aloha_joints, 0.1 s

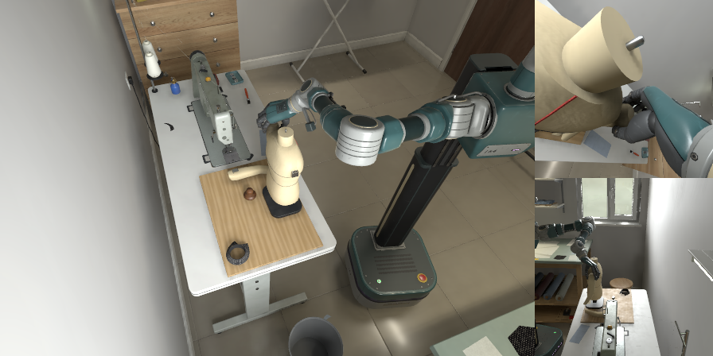R joints 116 60 81 115 -51 -59 -115, -159 -630 287, -37 -4 -93, 5 -100 2, 46, tips 18 26 126, 24 84 127, 4 91 126, -12 91 122, -28 92 108. Torso joints 756. Base. Camera 729 -730 1102, -63 5 -78, 7 100 1
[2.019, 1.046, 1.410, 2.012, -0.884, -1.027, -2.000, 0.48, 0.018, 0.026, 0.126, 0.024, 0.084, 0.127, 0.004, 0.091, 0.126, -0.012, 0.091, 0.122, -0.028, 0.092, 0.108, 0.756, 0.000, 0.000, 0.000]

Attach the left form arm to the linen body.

[2.024, 1.065, 1.403, 1.995, -0.890, -1.045, -1.997, 0.32, 0.019, 0.033, 0.125, 0.023, 0.078, 0.127, 0.005, 0.091, 0.125, -0.012, 0.091, 0.122, -0.027, 0.092, 0.108, 0.756, 0.000, 0.000, 0.000]
